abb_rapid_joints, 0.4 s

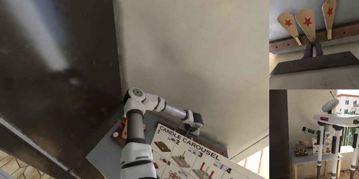R joints -29 97 111 110 105 63 -75, 716 -187 832, 23 -4 -97, 19 98 0, 11. Torso joints 677. Base. Camera 253 29 1485, 77 27 -58, 33 -94 0
MoveAbsJ [-28.8,96.6,111.3,109.7,105.0,63.5,-74.9], vmax, fine, tool0;
g_MoveTo 10.8;
Set_torso [676.8];
Set_base [0.0,0.0,0.0];

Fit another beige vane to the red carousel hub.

MoveAbsJ [-37.3,104.6,101.2,112.5,92.0,66.0,-55.2], vmax, fine, tool0;
g_MoveTo 0.0;
Set_base [-0.2,0.0,0.0];
